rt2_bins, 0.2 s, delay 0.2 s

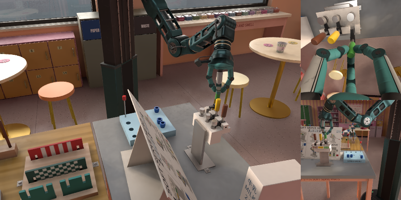R 559 -249 303, 8 -5 -100, -23 97 -6, 12, tips 0 -13 152, 13 8 152, -12 7 152. Base. Camera 750 -1090 750, -44 74 -52, 86 51 0

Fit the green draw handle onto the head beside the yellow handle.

0 127 127 122 128 128 129 254 128 128 128 128 128 128 128 128 128 128 128 128
